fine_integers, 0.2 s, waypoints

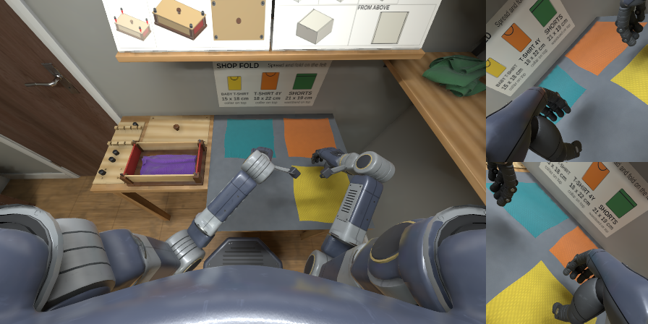R 421 -297 115, 0 0 -100, 97 23 0, 50, tips 15 16 124, 21 80 125, 4 81 125, -13 80 122, -28 82 109. L 421 -82 118, 1 0 -100, -97 24 -1, 50, tips 15 -16 124, 21 -80 125, 4 -81 125, -13 -81 122, -27 -82 109. Base. Head 0 60. Camera 99 -1 724, 50 0 -87, 0 -100 0
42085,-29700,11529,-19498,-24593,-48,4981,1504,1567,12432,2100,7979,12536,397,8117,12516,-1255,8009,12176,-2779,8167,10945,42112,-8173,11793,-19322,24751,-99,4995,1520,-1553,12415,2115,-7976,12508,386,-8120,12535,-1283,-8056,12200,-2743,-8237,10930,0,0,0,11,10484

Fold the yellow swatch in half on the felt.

41096,-32284,10496,-19717,-24402,-47,4442,1498,1679,12425,2102,7845,12533,396,7946,12514,-1258,7948,12174,-2782,8150,10942,41177,-10982,10793,-19537,24583,-91,4115,1532,-1893,12359,2117,-7730,12507,385,-7838,12483,-1285,-8009,12198,-2748,-8226,10928,-5,11,-2,7,10482
